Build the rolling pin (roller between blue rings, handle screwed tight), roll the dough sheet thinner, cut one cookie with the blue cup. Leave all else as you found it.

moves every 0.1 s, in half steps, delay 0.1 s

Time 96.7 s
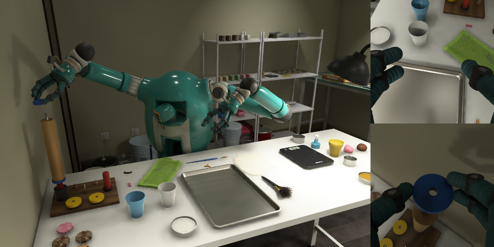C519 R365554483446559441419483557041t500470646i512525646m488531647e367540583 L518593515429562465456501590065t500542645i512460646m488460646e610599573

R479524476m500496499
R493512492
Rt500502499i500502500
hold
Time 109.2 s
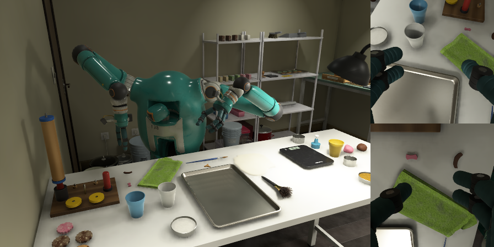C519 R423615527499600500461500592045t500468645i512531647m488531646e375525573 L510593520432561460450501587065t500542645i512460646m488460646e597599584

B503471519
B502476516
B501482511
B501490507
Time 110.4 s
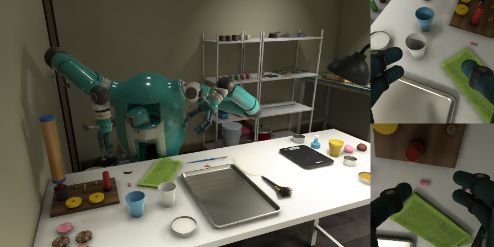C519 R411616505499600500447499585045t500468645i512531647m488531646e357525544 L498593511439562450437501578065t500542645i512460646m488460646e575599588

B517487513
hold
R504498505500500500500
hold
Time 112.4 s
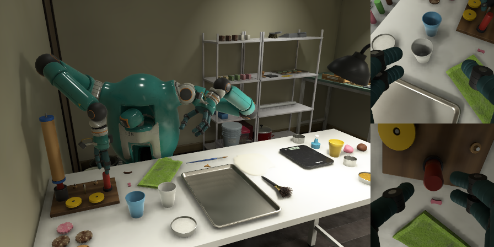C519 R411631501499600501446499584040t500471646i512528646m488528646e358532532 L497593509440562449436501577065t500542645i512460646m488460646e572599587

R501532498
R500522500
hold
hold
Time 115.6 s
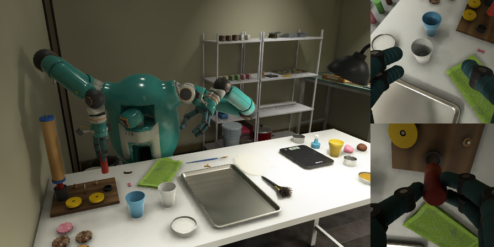C519 R410611501500600500455500589017t500484645i512516646m488519647e353523540 L497593509440561449436501577065t500542645i512460646m488460646e572599587

R490400497502524501500e494466530
R487400495502524501500e493470532
R483398494500526500500e492470534
R479400494500528500500e495476527
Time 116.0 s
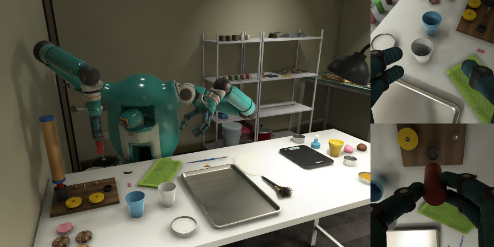C519 R408589500500600500471500596017t500484645i512516646m488519647e351516547 L497593509440561449436501577065t500542645i512460646m488460646e572599587

R473404491500528500500e486490518
R468404488500530500500e488490519
R458410485499532502500e498486517
R452416484499534502500e497486519
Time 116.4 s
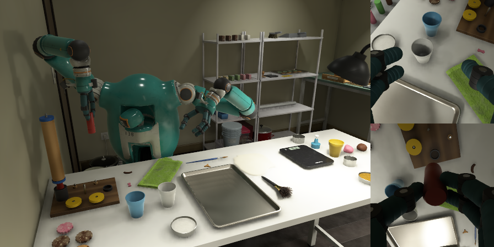C519 R400565498500600500497500600017t500484645i512516646m488519647e349513552 L497593509440562449436500577065t500542645i512460646m488460646e572599587

R446422484500534500500e502486514
R440432481500536500500e501490512
R434450475501536503500e500498504
R430454475499534502500e496498507
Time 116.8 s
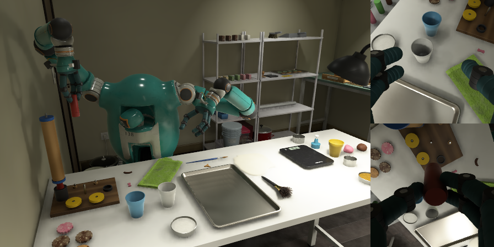C519 R388551494500600500521500598017t500484645i512516646m488519647e349511554 L497593509440562449436501577065t500542645i512460646m488460646e572599587

R428470474500532500500e494504499
R429480477500530500500
R442486482499524502500
R460494486501516503500
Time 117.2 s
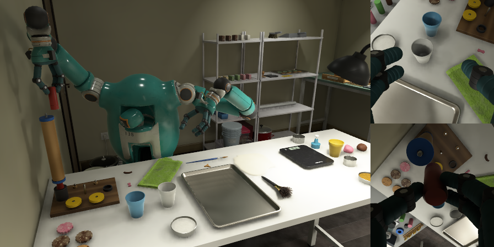C519 R373545489501600500543500590017t500484645i512516646m488519647e347512554 L497593509440562449436501577065t500542645i512460646m488460646e572599587

R479496492499508502500
hold
hold
hold
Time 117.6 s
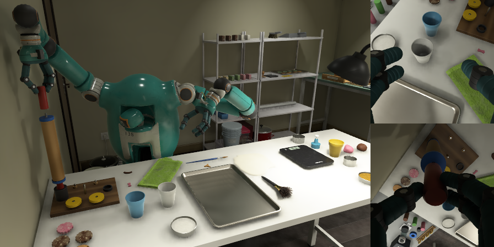C519 R369544488500600500548500588017t500484645i512516646m488519647e347513553 L497593509440562449436501577065t500542645i512460646m488460646e572599587

R502508501
R502516501
R500516500
R500512500
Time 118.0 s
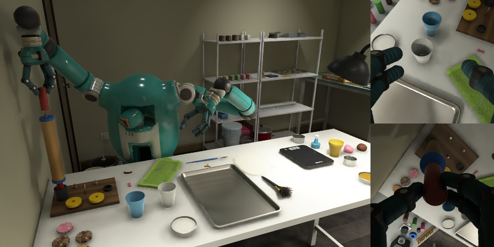C519 R369547488500600500548500588017t500484645i512516646m488519647e346513554 L497593509440562449436501577065t500542645i512460646m488460646e572599587

R500510500
R500510500
R500510500
R500508500
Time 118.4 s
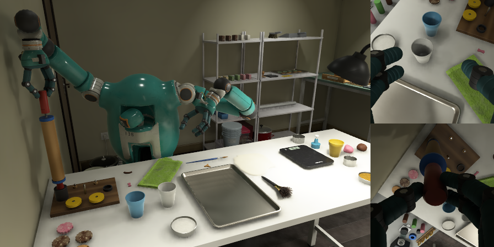C519 R369549488500600500548500588017t500484645i512516646m488519647e344514554 L497593509440562449436501577065t500542645i512460646m488460646e572599587

R501508498
R499508497e502498501
R499506497
hold
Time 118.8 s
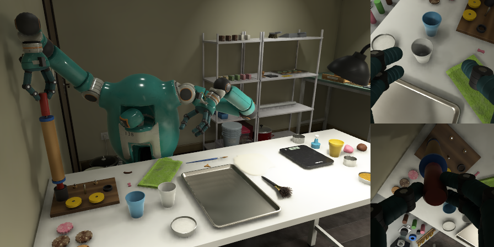C519 R369551487500600500548500588017t500484645i512516646m488519647e344514554 L497593509440562449436501577065t500542645i512460646m488460646e572599587

hold
hold
R500502500
R500506500500508500500
R500506500500546500500
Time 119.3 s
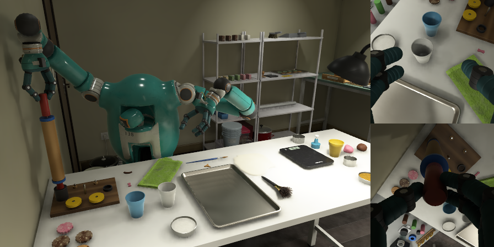C519 R369551488500600500554500584017t500484645i512516646m488519646e344514554 L497593509440562449436501577065t500542645i512460646m488460646e572599587

R497506501500588500500
R497506501500606500500e492506498
R499506502500610500500
R497506501500610500500
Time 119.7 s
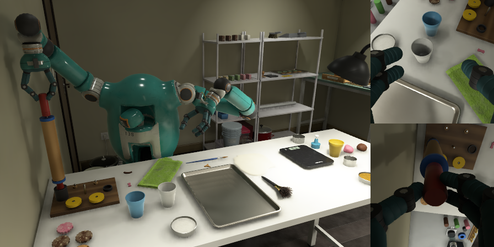C519 R369551488500600500598500521017t500484645i512516646m488519646e344514554 L497593509440562449436501577065t500542645i512460646m488460646e572599587

R499506502500610500500
R501506503500612500500e494504499
R499506502501610503500t500515494
R497506501502610501500e497502501
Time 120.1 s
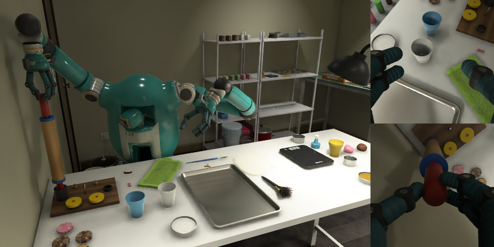C519 R369551488500600500587500451017t500484645i512516646m488519646e344514554 L497593509440562449436501577065t500542645i512460646m488460646e572599587

R502506501500610500500
R502506501500610500500e497500501
R502506501500612500500
R500506500500612500500e497502496
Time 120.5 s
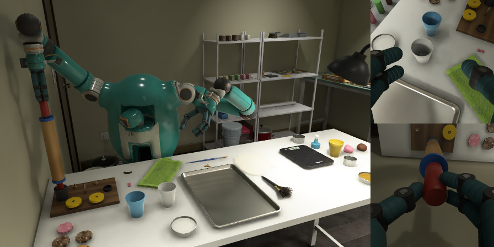C519 R369551489501600499522499403017t500484645i512516646m488519646e343513555 L497593509440561449436501577065t500542645i512460646m488460646e572599587

R503506499502610501500
R501506498502610501500e499506497
R501506498500610500500
R500506500500610500500e498502499
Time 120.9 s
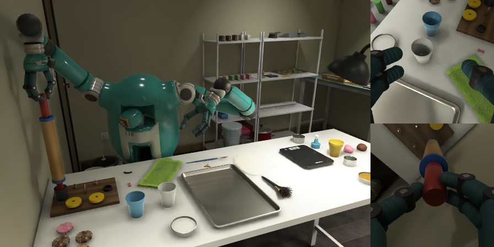C519 R370551488500600500444500417017t500484645i512516646m488519646e344514554 L498594509440562449436500577065t500542645i512460646m488460646e572599587

R500506500500610500500
R501506498500612500500e500502496
R502506496502612501500
R499506497500610500500e500502496
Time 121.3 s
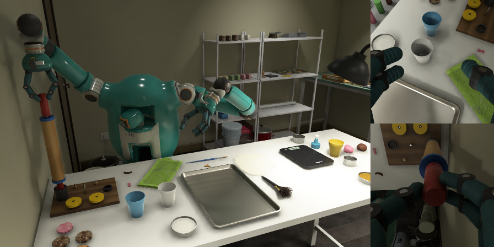C519 R370551488500600500401500486017t500484645i512516646m488519646e344514554 L497593509440562449436501577065t500542645i512460646m488460646e572599587

R499506497500602500500t500511496i500491497m500489497
R498506499501566498500t500504499i500497499m500496499
R498506499t500499500i500501500m500501500
Rt500498500i500502500m500502500
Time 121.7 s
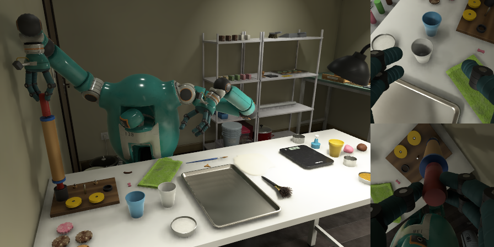C519 R370551488501600500406501535018t500482645i512517646m488520647e344513554 L497593509440562449436501577065t500542645i512460646m488460646e572599587

Rt500497500i500504500m500503500
Rt500496500i500504500m500504500
Rt500493500i500506500m500506500
Rt500495500m500503500
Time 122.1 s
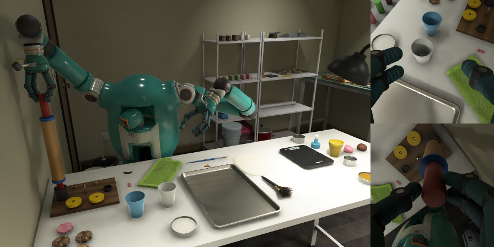C519 R370552488501600500406500535027t500478646i512521646m488524647e344514554 L497593509440562449436501577065t500542645i512460646m488460646e572599587

Rm500501500
Rm500499500
hold
hold
R502500501500454500500
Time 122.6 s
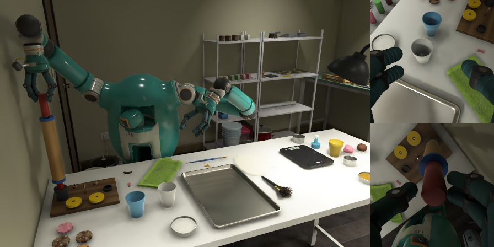C519 R370552488500600500405500530032t500475646i512524646m488525647e344514554 L497593509440562449436501577065t500542645i512460646m488460646e572599587

R501500503502408501500e493510492
R499502502502394501500
R499500502500392500500
R499502502500392500500e489512495
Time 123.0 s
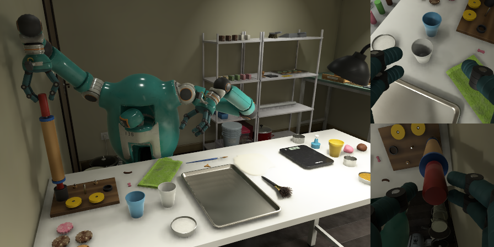C519 R371551489499600500408499461032t500475646i512524646m488525647e342516552 L498593510440561449436501577065t500542645i512460646m488460646e572599587

R492504498501392498500
R488504496503390499500
R490504493500502500500 L492500494
hold
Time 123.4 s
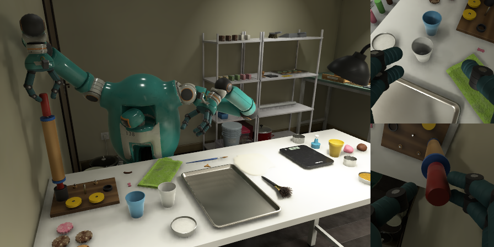C519 R371551489499600499427499432032t500475646i512524646m488525647e341517552 L499593510440561449436501577065t500542645i512460646m488460646e572599587

L492500494
R492502494501500498500
hold
hold
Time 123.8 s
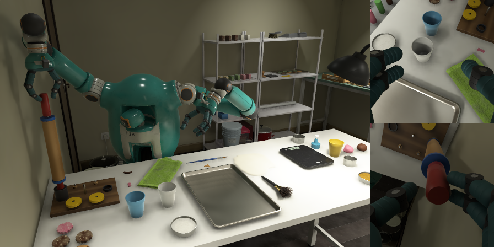C519 R372551489499600499427499432032t500475646i512524646m488525647e341517552 L498593510440561449436501577065t500542645i512460646m488460646e572599587

Re505492503
R490506493e509486509
R491504495500500500500e512482513
hold
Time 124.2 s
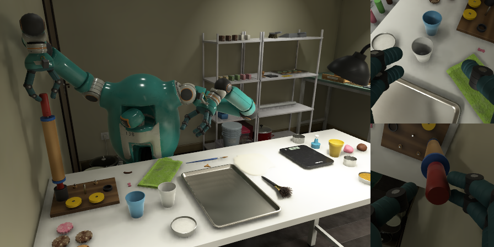C519 R370551488499600500427499432032t500475646i512524646m488525647e343515553 L497593509440562449436501577065t500542645i512460646m488460646e572599587

hold
hold
hold
hold
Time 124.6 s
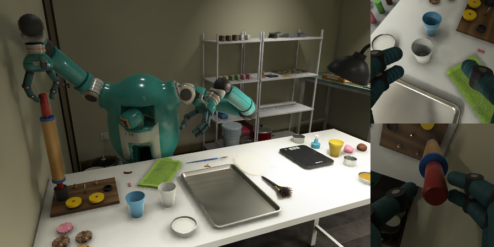C519 R371551489499600499427499432032t500475646i512524646m488525647e343515554 L498593509440561449436501577065t500542645i512460646m488460646e572599587

R498502499
hold
hold
hold
hold
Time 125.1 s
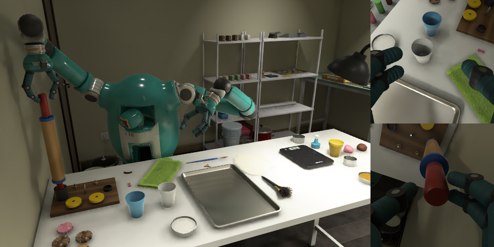C519 R370551489499600499427499432032t500475646i512524646m488525647e343515554 L498593509440562449436501577065t500542645i512460646m488460646e572599587

Re507492504
Re512486506
Re517482511
Re520480510
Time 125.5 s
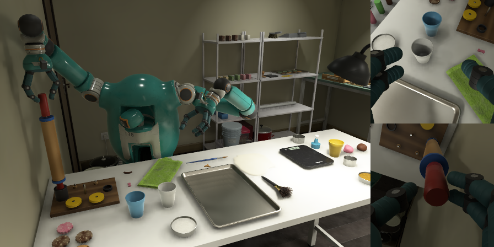C519 R370551488499600500427499432032t500475646i512524646m488525647e345512555 L497593509440562449436501577065t500542645i512460646m488460646e572599587

Re520480513
R500496500
hold
hold
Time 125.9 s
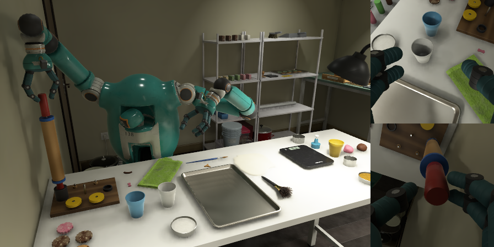C519 R370551488499600500427499432032t500475646i512524646m488525647e348509557 L498593509440562449436501577065t500542645i512460646m488460646e572599587

hold
R498500499
R496500498500494500500
R496502500503458499500
R497502501503420499500
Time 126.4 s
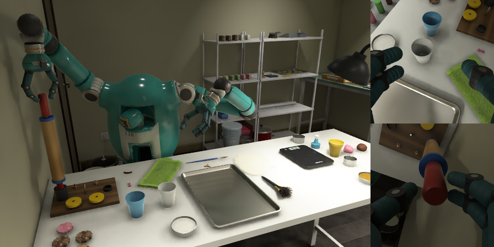C519 R370551488500600500444500417032t500475646i512524646m488525647e347510556 L498593509440562449436501577065t500542645i512460646m488460646e572599587

R498500499500402500500
R497500501500400500500e487512491
R497500501502400501500
R498500499502398501500
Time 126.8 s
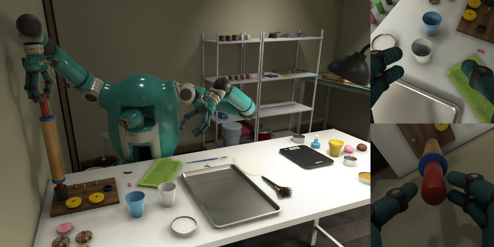C519 R369551488499600500517500401032t500475646i512524646m488525647e343514554 L498593509440562449436501577065t500542645i512460646m488460646e572599587

R498502499503398499500e490514493
R498500499501400498500
R496500498500400500500
R491504495503400499500e494512490
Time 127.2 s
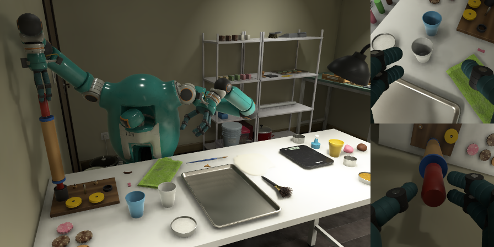C519 R370550489499600499581500441032t500475646i512524646m488525647e341517552 L499593510440561449436501577065t500542645i512460646m488460646e572599587

R488508492503400499500e496510491
R489506490503398499500e496512491
R486510488503400499500e493516487
R488502492501498498500
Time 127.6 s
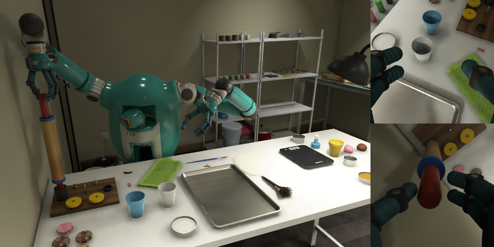C519 R371550489499600500595501470032t500475646i512524646m488525647e341518551 L499593510440561449436501577065t500542645i512460646m488460646e572599587

hold
R489504490
hold
hold
R494506490
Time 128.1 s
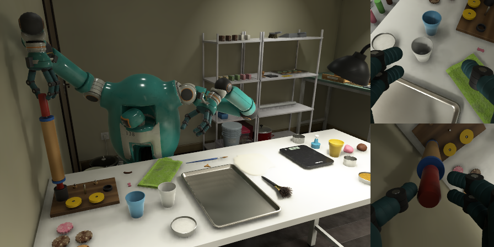C519 R371550489499600499596501471032t500475646i512524646m488525647e341518551 L499593510440561449436501577065t500542645i512460646m488460646e572599587

R501506494
R505508496 L491502491
R506508496
R491506491
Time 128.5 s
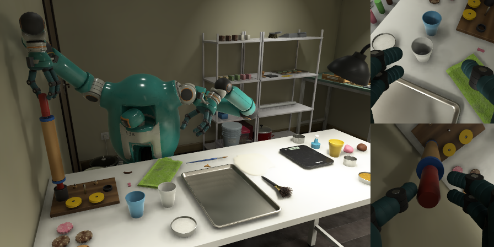C519 R372550490499600499596500471033t500475646i512524646m488525647e341518551 L498593510440561449436501577065t500542645i512460646m488460646e572599587

R489506490
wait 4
R495506493
R501506494
R505506496
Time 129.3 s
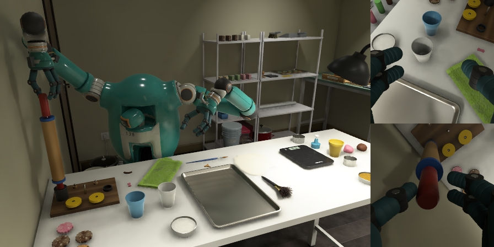C519 R373550490499600500596500471033t500474646i512524646m488525647e342518551 L498593510440561449436501577065t500542645i512460646m488460646e572599587

R508506497
hold
R490504493
hold
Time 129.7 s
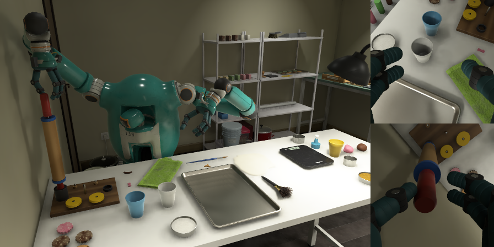C519 R374550490499600500596500471033t500474646i512524646m488525647e342517551 L498593510440561449436501577065t500542645i512460646m488460646e572599587

B498501500
B490503500
B481506500
B479507499
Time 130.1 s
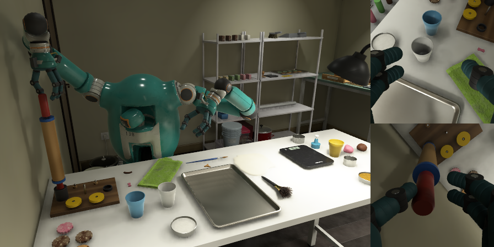C519 R374551491500600501596500471033t500474646i512524646m488525647e343518555 L498594511440562449436500577065t500542645i512460646m488460646e573599591

B486504500
B494505503
B498511509
R499506488 B497517514
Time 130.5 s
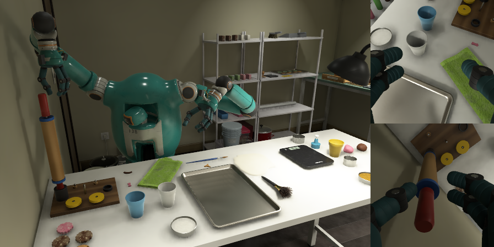C519 R378551496500600500596500472033t500474646i512524646m488525647e347518558 L502594518441562448435501576065t500542645i512460646m488460646e577599597

B496519516
B496515512
B498507506
hold
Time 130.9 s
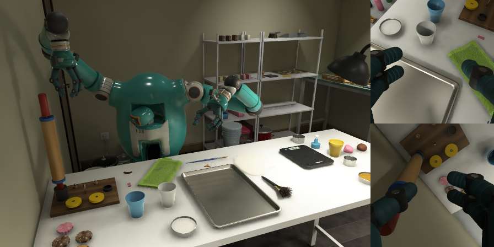C519 R391549497499600499597501475033t500474646i512524646m488525647e356517557 L514593523442561446432501573065t500542645i512460646m488460646e584599603

hold
hold
hold
hold
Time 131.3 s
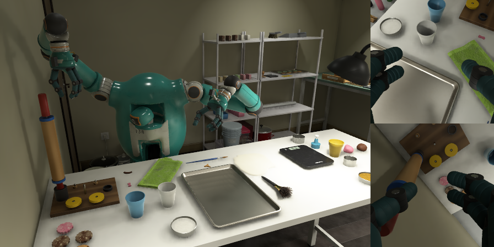C519 R389550496500600500597500475033t500474646i512524646m488525647e355517557 L512593522442562446432501573065t500542645i512460646m488460646e583599603

hold
hold
hold
hold
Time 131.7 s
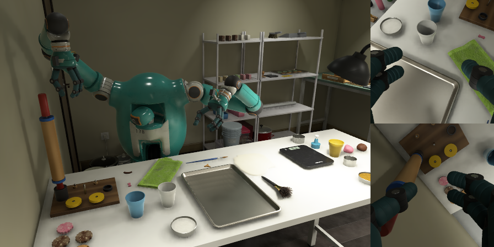C519 R389550496500600500597500475033t500474646i512524646m488525647e355517557 L512594522442562446432501573065t500542645i512460646m488460646e583599603

R500494500500492500500t500498500i500503500m500502500
R496490498500484500500
R495484497500476500500t500498500
R493480496500470500500i500501500
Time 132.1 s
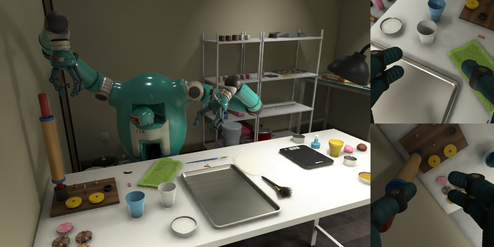C519 R388548496500600500599500486037t500473646i512527646m488526647e356518556 L512594522442562446432501573065t500542645i512460646m488460646e583599603

R493480496500466500500
R493480496500466500500
R489484495500466500500
R485488495502466501500
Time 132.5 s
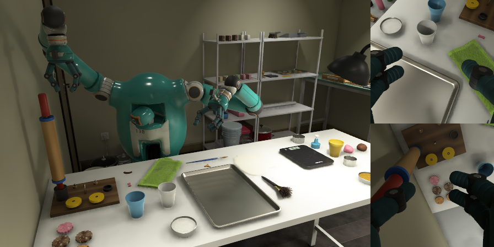C519 R387544495500600500600500509037t500472646i512527647m488527647e357518555 L512594522442562446432501573065t500542645i512460646m488460646e583599603

R481494493502466501500e505500498
R480496490500464500500
R480498490500464500500
R479500489500466500500
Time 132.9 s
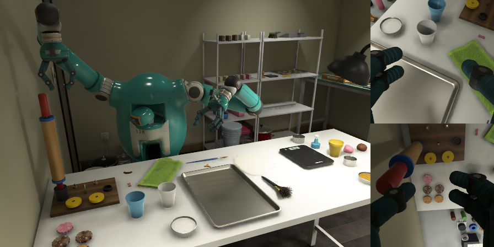C519 R382542493500600500592500538037t500472646i512527647m488527647e358519554 L512594522442562446432501573065t500542645i512460646m488460646e583599603

R477500488500466500500
R478500491500466500500e503498499
R478500491500466500500e504496502
R479498489500464500500e507498499
